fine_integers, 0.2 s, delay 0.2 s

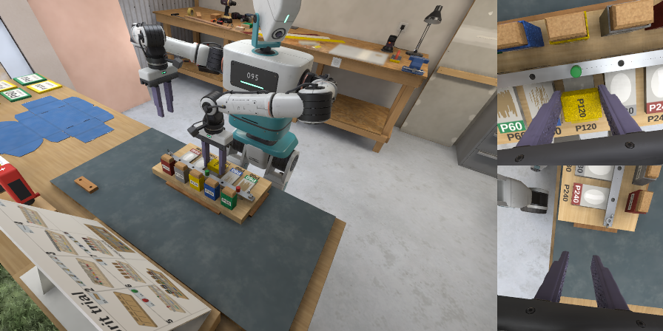R 371 -241 1051, 0 1 -100, 100 -1 0, 37. L 395 9 915, 1 0 -100, -2 -100 0, 59. Base. Camera 923 427 1512, -67 -35 -65, -52 85 8
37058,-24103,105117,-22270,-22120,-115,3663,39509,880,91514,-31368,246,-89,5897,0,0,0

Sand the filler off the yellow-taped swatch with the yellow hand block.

37135,-24115,105073,-22265,-22115,-104,3663,40050,961,91315,-31341,213,-140,4897,-5,-1,1
